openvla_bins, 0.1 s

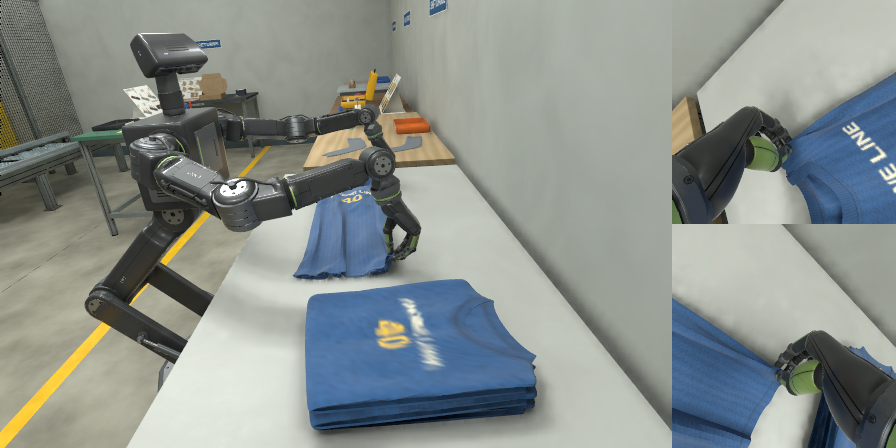R 133 64 916, -28 87 41, 96 27 7, 0, tips 17 45 123, 23 59 126, 3 57 125, -13 51 122, -28 53 109. L 161 -187 1466, -28 87 41, -96 -27 -8, 0, tips 17 -47 121, 22 -61 126, 4 -58 125, -13 -53 122, -27 -55 109. Base. Camera 503, -8 -91 -41

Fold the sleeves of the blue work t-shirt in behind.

132 131 129 128 128 127 0 128 128 128 128 128 128 128 128 128 128 128 128 128 128 128 131 131 129 128 128 128 0 128 128 128 128 128 128 128 128 128 128 128 128 128 128 128 128 128 128
